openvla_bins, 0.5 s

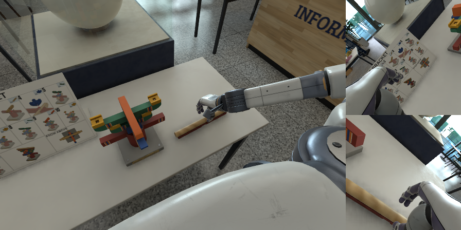R 142 0 758, 0 58 81, -51 -70 50, 40, tips 15 19 125, 23 75 126, 7 74 125, -10 40 66, -21 39 60. L -488 147 376, 0 58 82, 15 81 -57, 96, tips 15 12 123, 21 -106 124, 4 -106 125, -13 -107 122, -28 -104 102. Base. Camera 1436, 0 -58 -82

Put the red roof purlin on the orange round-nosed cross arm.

127 130 132 128 128 128 107 128 128 128 128 128 128 128 128 128 128 128 128 128 128 128 128 128 128 128 128 128 255 128 128 128 128 128 128 128 128 128 128 128 128 128 128 128 128 128 128
